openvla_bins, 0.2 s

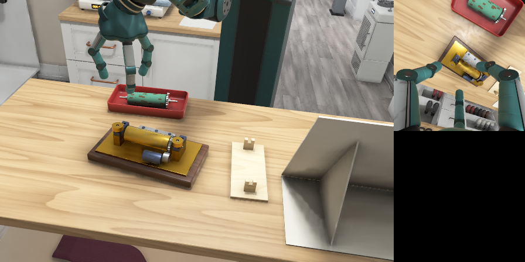R -153 -118 800, -7 81 59, 98 17 -12, 77, tips 0 -48 153, 40 23 153, -40 23 153. Base. Camera 576, 6 -80 -59

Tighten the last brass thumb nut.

131 120 126 128 128 128 155 128 128 128 128 128 128 127 128 128 128 128 128
